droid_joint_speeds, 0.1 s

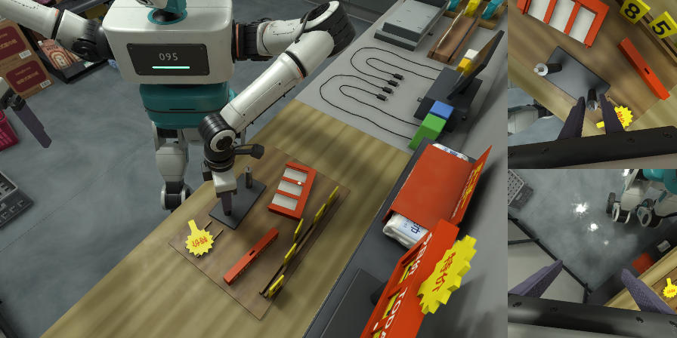R joints -14 129 29 106 -50 89 -150, 381 -335 260, 0 0 -100, 0 100 0, 128. L joints 127 28 -132 106 -62 62 162, 439 150 90, 1 0 -100, 97 23 1, 31. Torso joints 294. Base. Camera 868 224 796, -60 0 -80, 0 100 0

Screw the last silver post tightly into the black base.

[0.00, 0.00, 0.00, 0.00, 0.00, 0.00, 0.00, 0.00, 0.00, -0.01, 0.01, -0.01, 0.01, 0.01, 0.01, 0.76, 0.000, 0.000, 0.000, 0.00]
